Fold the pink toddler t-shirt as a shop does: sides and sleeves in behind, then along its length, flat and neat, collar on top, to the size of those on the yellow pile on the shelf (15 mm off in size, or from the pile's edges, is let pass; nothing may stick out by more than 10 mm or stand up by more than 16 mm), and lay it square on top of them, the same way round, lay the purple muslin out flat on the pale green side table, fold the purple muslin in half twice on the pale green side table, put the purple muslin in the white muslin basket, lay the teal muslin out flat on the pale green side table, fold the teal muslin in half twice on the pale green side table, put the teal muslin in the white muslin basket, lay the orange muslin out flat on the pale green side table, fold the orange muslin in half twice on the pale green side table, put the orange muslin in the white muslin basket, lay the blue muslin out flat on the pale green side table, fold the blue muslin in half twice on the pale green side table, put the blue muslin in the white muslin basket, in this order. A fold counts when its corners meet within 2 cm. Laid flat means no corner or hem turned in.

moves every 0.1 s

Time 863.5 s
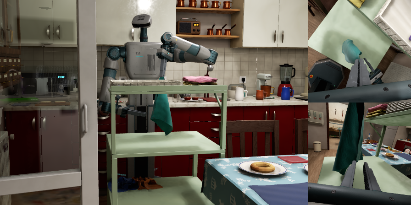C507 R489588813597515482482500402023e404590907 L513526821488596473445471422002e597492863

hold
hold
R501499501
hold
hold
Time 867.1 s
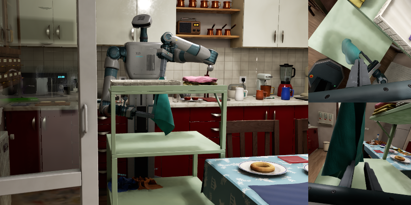C507 R500590811599516494494500400028e410588897 L513526821488596473445471422002e597492863

hold
hold
hold
R500499501
hold
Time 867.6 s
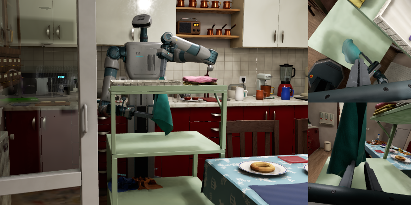C507 R498590811599516495495500400028e409588897 L513526821488596473445471422002e597492863

hold
hold
hold
hold
hold
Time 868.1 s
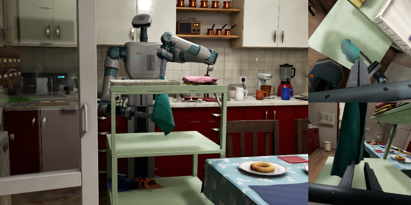C507 R498590811599516495494500400028e409588897 L513526821488596473445471422002e597492863

hold
hold
hold
hold
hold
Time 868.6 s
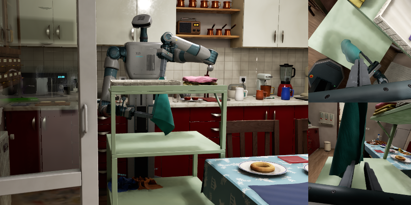C507 R498590811599516495494500400028e409588897 L513526821488596473445471422002e597492863

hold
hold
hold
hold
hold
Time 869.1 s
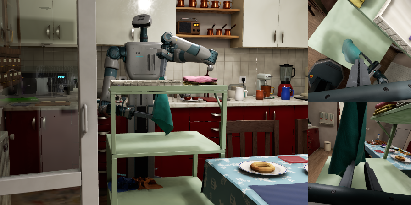C507 R498590811599516495494500400028e409588897 L513526821488596473445471422002e597492863

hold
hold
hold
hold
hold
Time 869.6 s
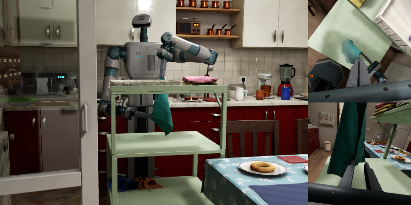C507 R498590811599516495494500400028e409588897 L513526821488596473445471422002e597492863

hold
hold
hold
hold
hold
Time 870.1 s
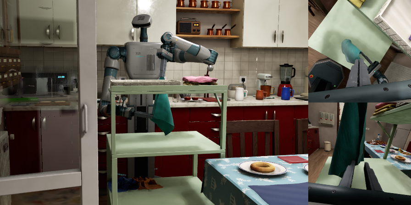C507 R498590811599516495494500400028e409588897 L513526821488596473445471422002e597492863

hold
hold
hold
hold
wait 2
R504499500499501500500
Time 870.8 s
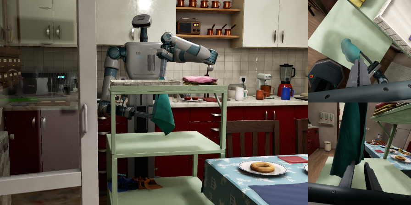C507 R498590811599516495494500400028e409588897 L513526821488596473445471422002e597492863

R508499500499503500500
R512499499500504500500
R514500499500504500500
R514500499500504500500
R514500500500504500500
